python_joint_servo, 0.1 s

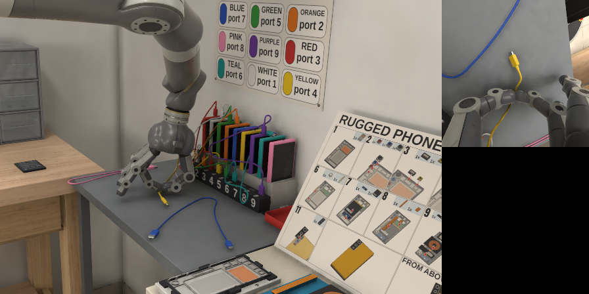R joints 49 88 61 85 127 -76 96, 611 -62 15, -14 13 -98, -69 70 19, 0, tips 0 -11 159, 30 95 176, 0 7 161, -30 95 176. Torso joints 913. Base. Camera -263 -810 473, 80 53 -29, 56 -83 4
arm.servo_j([0.848, 1.544, 1.073, 1.490, 2.224, -1.321, 1.679])
arm.gripper.move(0.000)
arm.move_thumb(0.000, -0.011, 0.159)
arm.move_index(0.030, 0.095, 0.176)
arm.move_middle(0.000, 0.007, 0.161)
arm.move_ring(-0.030, 0.095, 0.176)
torso.move(0.913)
base.move(0.000, 0.000, 0.000)

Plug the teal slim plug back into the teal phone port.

arm.move_thumb(0.000, -0.005, 0.155)
arm.move_middle(0.000, -0.002, 0.156)
